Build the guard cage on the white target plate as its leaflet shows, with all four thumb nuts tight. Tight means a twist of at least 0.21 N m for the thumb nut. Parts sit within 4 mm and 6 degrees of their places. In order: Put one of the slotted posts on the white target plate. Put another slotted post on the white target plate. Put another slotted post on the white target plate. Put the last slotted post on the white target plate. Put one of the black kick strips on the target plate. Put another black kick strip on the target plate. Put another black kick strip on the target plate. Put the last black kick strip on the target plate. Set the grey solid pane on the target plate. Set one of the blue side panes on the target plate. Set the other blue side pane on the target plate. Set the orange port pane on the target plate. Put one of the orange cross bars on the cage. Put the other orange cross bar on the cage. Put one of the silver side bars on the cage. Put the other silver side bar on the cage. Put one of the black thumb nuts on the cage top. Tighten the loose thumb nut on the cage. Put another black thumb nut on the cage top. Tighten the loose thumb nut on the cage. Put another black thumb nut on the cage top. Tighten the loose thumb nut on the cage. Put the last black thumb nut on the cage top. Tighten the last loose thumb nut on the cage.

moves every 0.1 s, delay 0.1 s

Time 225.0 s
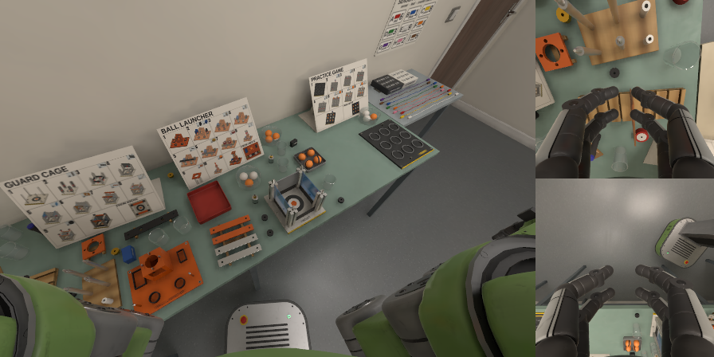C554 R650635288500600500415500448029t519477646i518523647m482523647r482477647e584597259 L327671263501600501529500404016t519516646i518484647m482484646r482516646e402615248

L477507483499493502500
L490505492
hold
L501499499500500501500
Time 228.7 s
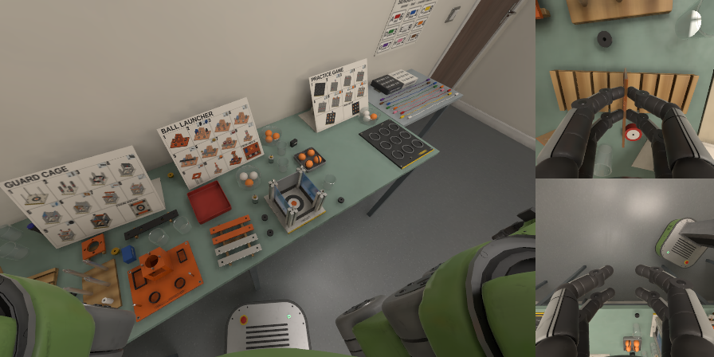C554 R650635288500600500415500448029t519477646i518523647m482523647r482477647e584597259 L313683253500600500539500408000t519508646i518494646m482493646r482507646e389612245

L501462499e500492500
L501468500
L502478501
L508482506
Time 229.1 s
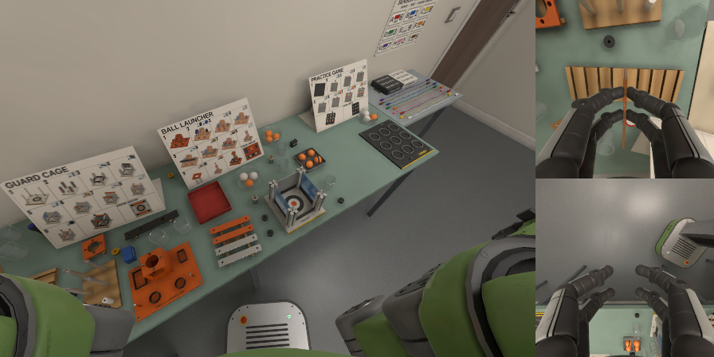C554 R650635288500600500415500448029t519477646i518523647m482523647r482477647e584597259 L313670253499600500539500408000t519507646i518494646m482493645r482507646e390610245

L516479512
L527470521
L536463530500499499500
L543469537
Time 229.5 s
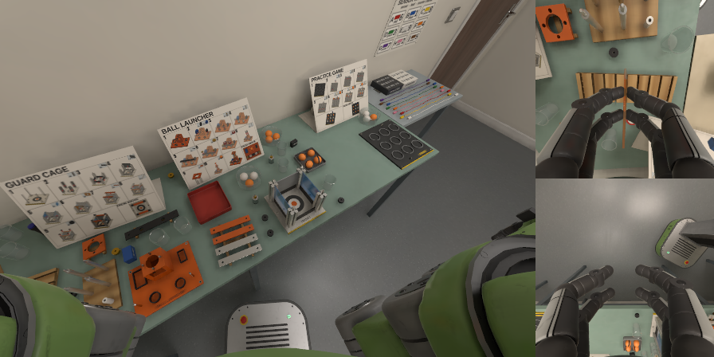C554 R651635288500600500415500448029t519477646i518523647m482523647r482477647e584597259 L320661259499600500539500408000t519507646i518494646m482493645r482507646e396609247

L547480541500499499500
L549489545500498499500
L548493547
L547496548
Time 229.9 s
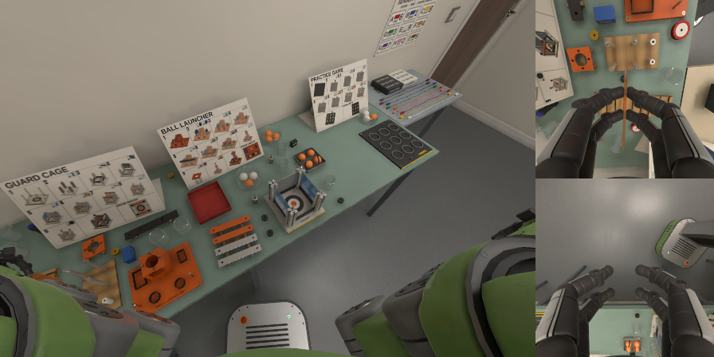C554 R650635288500600500415500448029t519477646i518523647m482523647r482477647e583597259 L336651273498600500541500409000t519507646i518494646m482493645r482507646e410607252

L546496549501499498500
L547496549e521500512
L547496549500499499500e519503513
L548497548500499499500e517503513
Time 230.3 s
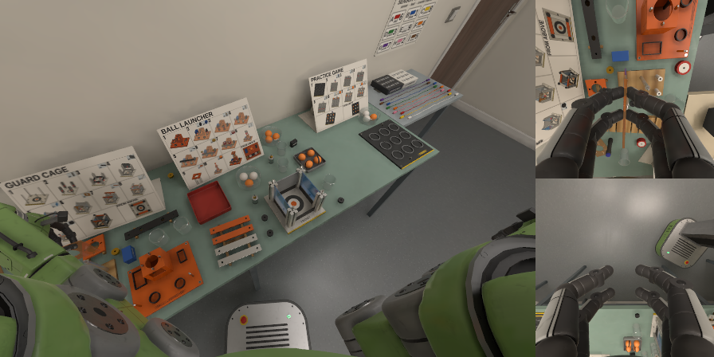C554 R650635288500600500415500448029t519477646i518523647m482523647r482477647e583597259 L359649297499600500543500410000t519507646i518494646m482493645r482507646e422606257

L549496546e516501513
L551497544e516501513
L553497542501499499500e516499512
L556497539e516500512
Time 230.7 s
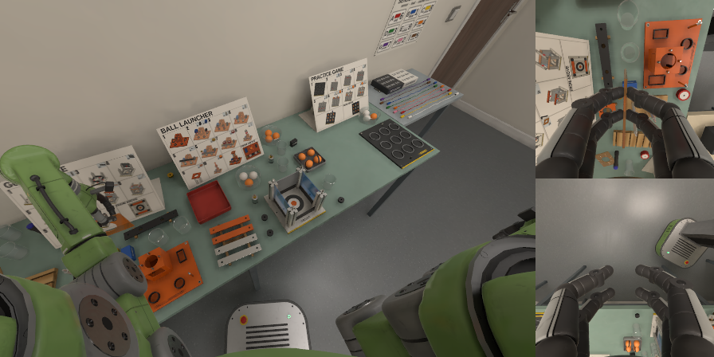C554 R650634288500600500415500448029t519477646i518523647m482523647r482477647e583597259 L377647315499600499544500410000t519507646i518494646m482493645r482507646e429607262

L557497535e516500511
L559498532e517497509
L562497529500499499500e518498509
L564497524e518499508
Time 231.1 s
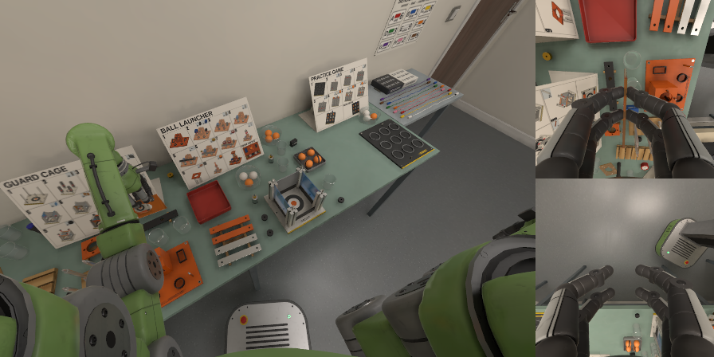C554 R650635288500600500415500448029t519477646i518523647m482523647r482477647e583597259 L405646333499600500544500410000t519507646i518494646m482493645r482507646e437606267

L564497519e519499506
L565497515501499499500e519500505
L566497512e519499505
L567496509e520497506
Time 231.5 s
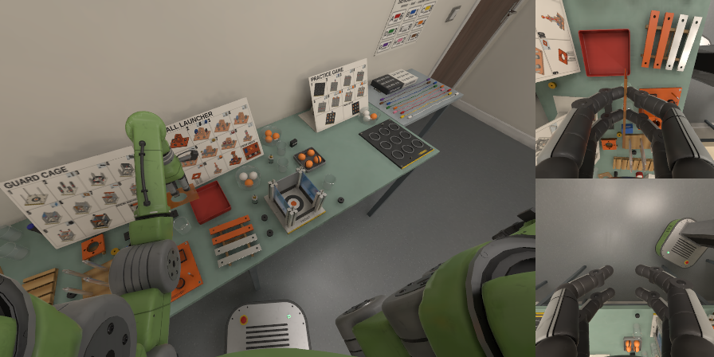C554 R650635288500600500415500448029t519477646i518523647m482523647r482477647e583597259 L433645342499600500546500411000t519507646i518494646m482493645r482507646e445606270

L567496506e520496506
L567497502500499499500e521498507
L567496501e522497508
L567496500500499499500e523495510
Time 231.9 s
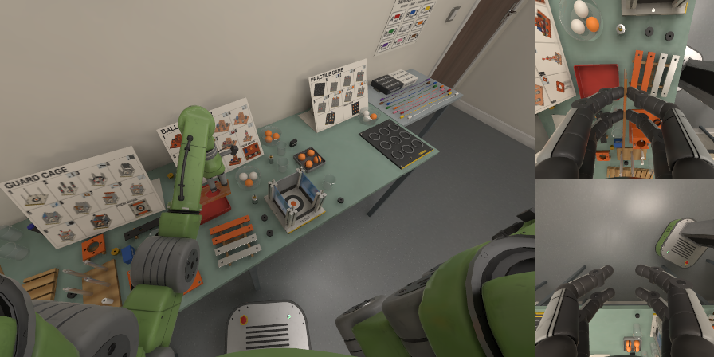C554 R650635288500600500415500448029t519477646i518523647m482523647r482477647e583597259 L462644345499600500547500411000t519507646i518494646m482493645r482507646e454605272

L567495500
L567496500501499499500
L567495500
L567495501500499498500
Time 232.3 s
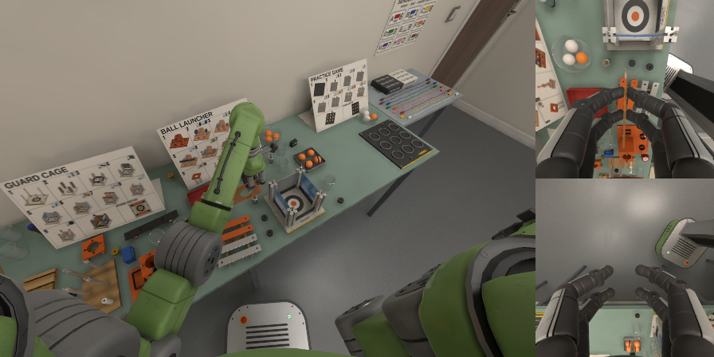C554 R650635288500600500415500448029t519477646i518523647m482523647r482477647e583597259 L488643346499600500548500412000t519507646i518494646m482493645r482507646e465602277

L567494503500498498500
L566494505
L564494506501499499500
L558494506e536484518
